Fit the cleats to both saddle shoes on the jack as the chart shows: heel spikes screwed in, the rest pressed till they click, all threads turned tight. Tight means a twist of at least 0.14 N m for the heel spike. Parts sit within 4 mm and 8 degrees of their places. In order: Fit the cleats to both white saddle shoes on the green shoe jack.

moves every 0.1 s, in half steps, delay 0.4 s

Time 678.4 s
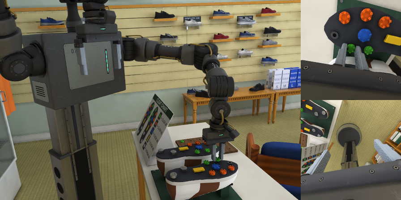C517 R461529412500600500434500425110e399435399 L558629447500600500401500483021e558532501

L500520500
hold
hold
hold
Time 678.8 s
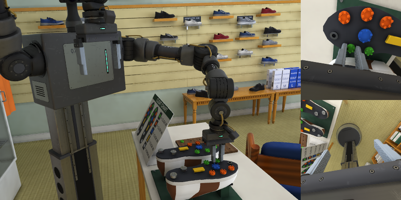C517 R461529412500600500434500425110e399435399 L558630447500600500401500483021e558533501

L500510500
L500504500500500500510
L500502500
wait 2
L499496502
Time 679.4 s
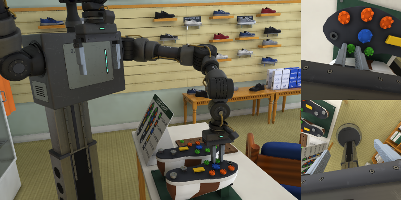C517 R461529412500600500434500425110e399435399 L558630447500600500401500483021e558533501

L499484502
L501470507
L500458530
L498456560
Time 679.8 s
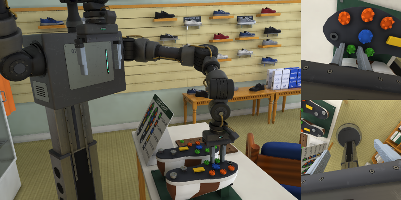C517 R461529412500600500434500425110e399435399 L558630447500600500401500483031e558533501

L496470595
L494486621502498501500e522484613
L490498637e516490626
L488500636e508490628
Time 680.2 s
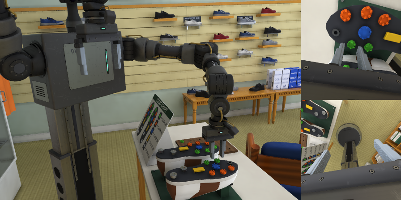C517 R461529412500600500434500425110e399435399 L558624451501600500401501483031e561529508

L484500634
L481504632
L478512633
L475522629
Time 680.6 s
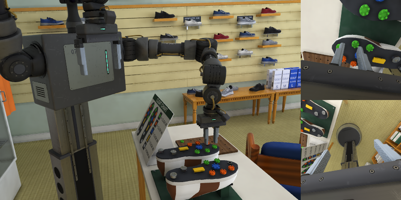C517 R461529412500600500434500425110e399435399 L557621475501600500402501482031e564526532

L472534627499498502500
L471542625
L468548621
L467550620
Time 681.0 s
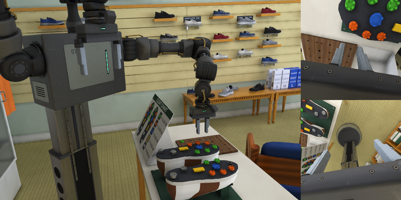C517 R461529412500600500434500425110e399435399 L553622502501600500402501482031e560527559

L464552617
L462554616
L464564603
L471574582
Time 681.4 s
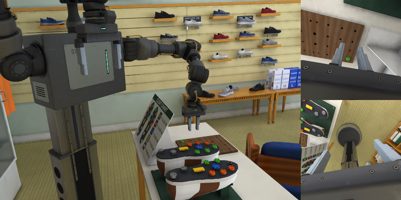C517 R461529412500600500434500425110e399435399 L547631528500600500402500481031e550530582

L483576550
L493568521
L498546504
L498524499
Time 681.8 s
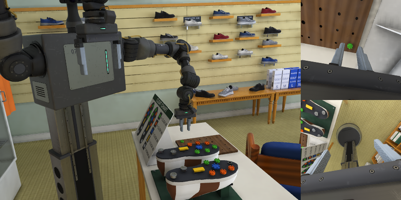C517 R461529412500600500434500425110e399435399 L540644550500600500402500481031e540531595

L498508499
hold
L500500500
hold
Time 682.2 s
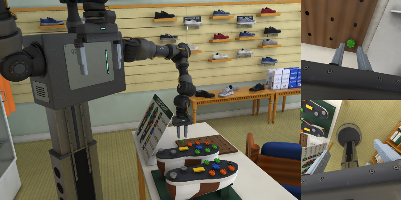C517 R462529412500600500434500425110e399435399 L539656555500600500402500482031e542536592

hold
hold
L500512500
L499524502
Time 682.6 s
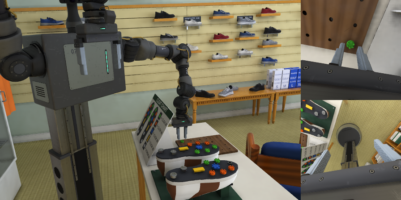C517 R461529412500600500434500425110e399435399 L538657555500600500402500481031e542536592

L499526502
L500518500500500500469
L501510498
hold
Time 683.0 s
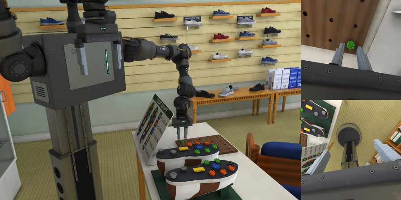C517 R461529412500600500434500425110e399435399 L538658555500600500402500481031e543537590

hold
hold
hold
hold
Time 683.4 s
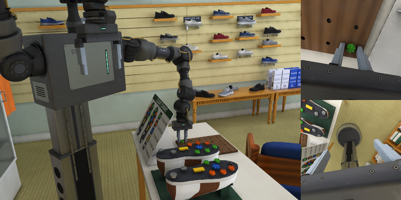C517 R461529412500600500434500425110e399435399 L539662555500600500402500481031e544539589

hold
L500498500
L500486500
L501468498
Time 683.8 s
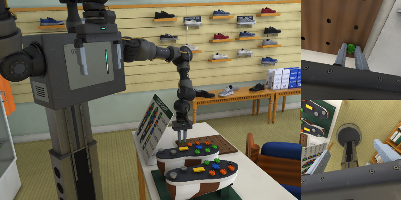C517 R461529412500600500434500425110e399435399 L539662555500600500402500481021e544539589

L503444490
L506428476
L515418440
L526416407
L532424386e551494432
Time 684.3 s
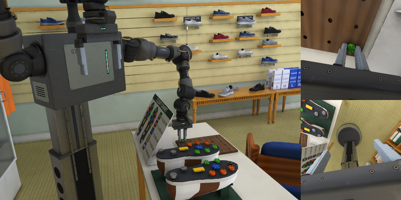C517 R461529412500600500434500425110e399435399 L539657555500600500402500481021e542535592

L537432377
L537434373
L536438374
L537442373
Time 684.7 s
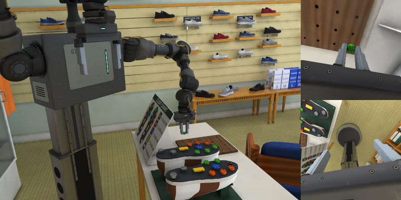C517 R461529412500600500434500425110e399435399 L542641541500600499402500481021e546532588

L535450372e546480377
L536464366500502500500e538484371
L539478365e528486368
L540492363
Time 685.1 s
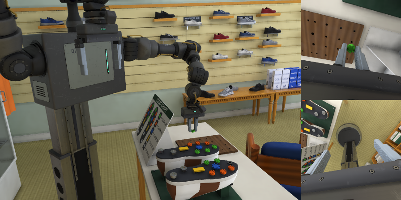C517 R461529412500600500434500425110e399435399 L550627516500600500402500481021e558530566

L541496361
L537500364499502497500
L538500362
L536504370
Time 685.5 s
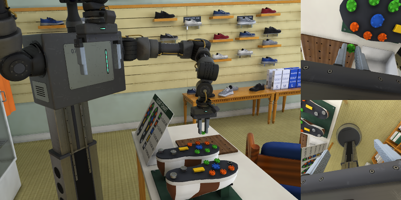C517 R461529412500600500434500425110e399435399 L557621488499600500402499482021e564527539

L533508384
L526522412
L519534442
L510532476
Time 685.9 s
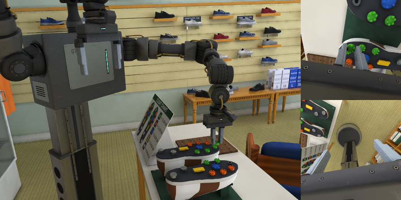C517 R461529412500600500434500425110e399435399 L565621460500600500401500483021e562529512

L505522496
hold
L501504503
hold
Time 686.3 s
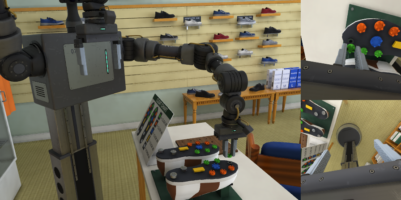C517 R461529411500600500434500425110e399435399 L570626443500600500401500483021e556533497

hold
hold
L499502502
L499506502
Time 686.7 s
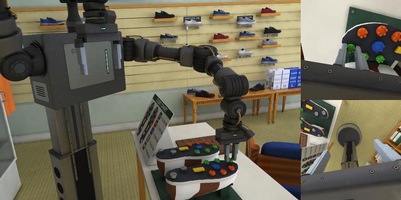C517 R461529412500600500434500425110e399435399 L570628443500600500401500483021e556534497

L497510501
L498512499
L500512500e498500495
L500512500
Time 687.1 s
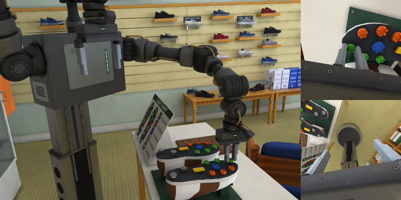C517 R461529412500600500434500425110e399435399 L570628443500600500401500483021e556534497

L500518500
L500522500
hold
hold
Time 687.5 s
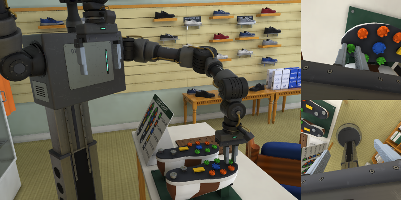C517 R461529412500600500434500425110e399435399 L570629443500600500401500483021e556534496

hold
L499512502
L498504504
L497502505501498503500
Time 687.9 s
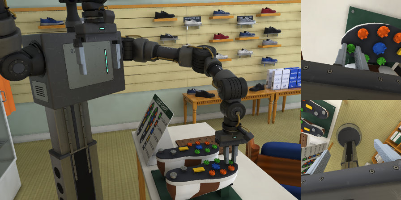C517 R461529412500600500434500425110e399435399 L570630443501600500401501483021e556534496

L496502507501496503500
hold
L497502505500498500510
hold
hold
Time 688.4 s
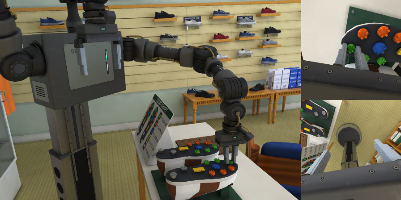C517 R462530412500600500434500425110e399435399 L570630443500600500402500482021e556534497

hold
L498496499
L498484499500502500500
L497468501500504500500
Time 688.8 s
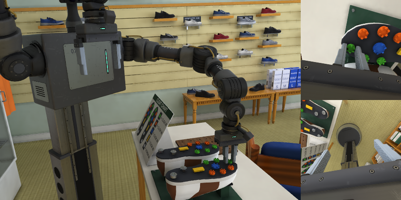C517 R461529412500600500434500425110e399435399 L570630444500600500402500481031e556535498

L489448508
L478434520500500500540e517442529
L458438537500500500540e522440541
L442452551502498501540e518444548
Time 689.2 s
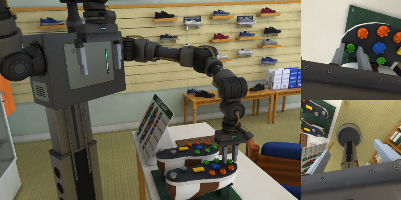C517 R461529412500600500434500425110e399435399 L570628444500600500402500482031e557533498

L431466559502498501540e516460551
L427474561502498501527e511474548
L426478560e513480549
L429478558e508470540
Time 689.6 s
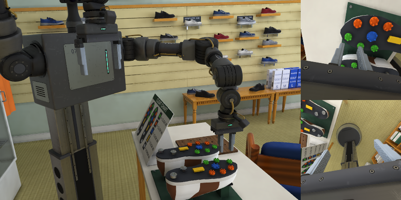C517 R461529412500600500434500425110e399435399 L563616449500600500402500482046e560522506

L433478555e503468529
L437480553e504476527
L452484540
L469492525
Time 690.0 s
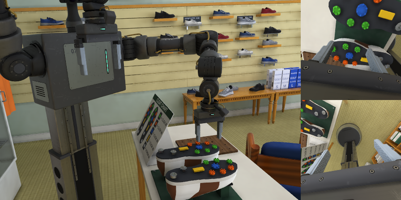C517 R461529412500600500434500425110e399435399 L549610461501600500402501481080e563516516

L486498513
hold
L500500500
hold
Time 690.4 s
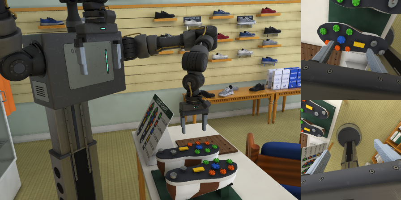C517 R461529412500600500434500425110e399435399 L538607471501600500402501481080e563513519

hold
hold
hold
hold
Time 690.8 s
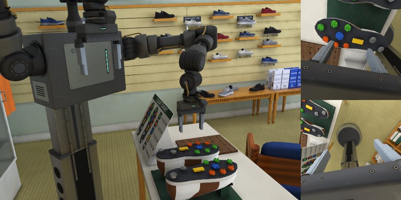C517 R461529412500600500434500425110e399435399 L537607472500600500402500481080e563513520

hold
hold
hold
hold
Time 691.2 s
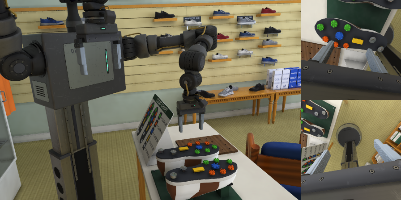C517 R461529412500600500434500425110e399435399 L537607472500600500402500481080e563513520

hold
hold
hold
hold
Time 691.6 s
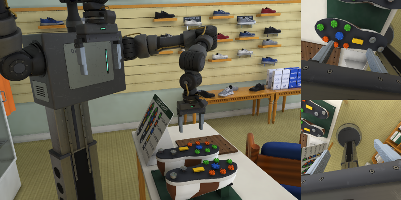C517 R461529412500600500434500425110e399435399 L537607472500600500402500481080e563513520

done
